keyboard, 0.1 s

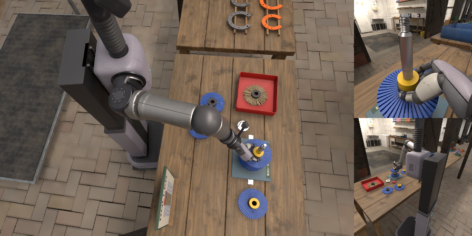R 269 1008 234, 73 66 16, 22 0 -98, 25, tips 13 13 104, 12 64 105, 6 37 53, -9 36 47. Base. Camera 1141, -7 92 37, 100 8 0

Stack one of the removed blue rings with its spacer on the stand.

> f7 x15
